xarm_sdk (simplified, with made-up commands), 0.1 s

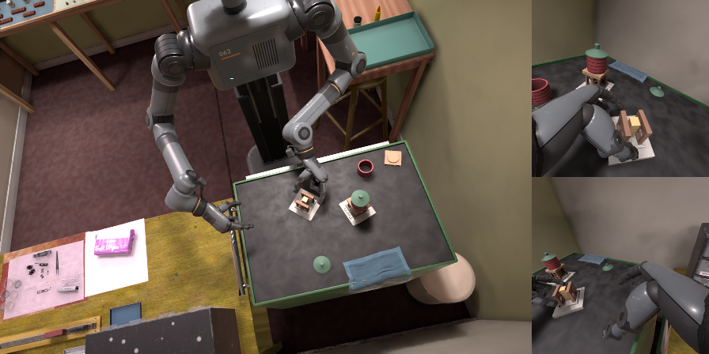R 511 -184 115, -12 69 -71, 98 18 1, 55, tips 17 -2 124, 28 94 125, 6 44 75, -13 40 67. L 489 55 60, 48 -52 -71, -64 -76 12, 51, tips 17 0 124, 28 -91 125, 6 -43 72, -13 -40 63. Base. Camera 872 -16 1167, -41 -5 -91, 25 95 -17
right.set_servo_cartesian([510.5, -184.3, 115.4, 179.4, -44.8, 100.7])
right.set_gripper_position(484)
right.move_thumb(16.9, -1.9, 123.7)
right.move_index(27.9, 94.5, 125.4)
right.move_middle(5.6, 44.0, 75.0)
right.move_ring(-13.1, 40.3, 66.8)
left.set_servo_cartesian([488.8, 54.7, 60.3, 170.5, -44.0, -33.4])
left.set_gripper_position(447)
left.move_thumb(17.3, -0.2, 123.9)
left.move_index(27.6, -91.3, 125.3)
left.move_middle(5.6, -43.2, 71.8)
left.move_ring(-13.1, -39.9, 63.1)
base.move(0.0, 0.0, 0.0)

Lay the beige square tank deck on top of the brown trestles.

right.set_servo_cartesian([510.4, -184.2, 115.5, 179.4, -44.8, 100.7])
right.move_thumb(17.0, -2.2, 123.7)
right.move_index(28.0, 93.8, 124.9)
right.move_middle(5.6, 43.8, 75.6)
right.move_ring(-13.1, 41.0, 66.9)
left.set_servo_cartesian([488.3, 55.0, 66.2, 170.5, -44.0, -33.4])
left.set_gripper_position(421)
left.move_thumb(17.3, -2.7, 123.9)
left.move_index(27.6, -89.1, 125.3)
left.move_middle(5.6, -44.2, 74.6)
left.move_ring(-13.2, -40.1, 66.0)
base.move(0.1, 0.0, 0.0)
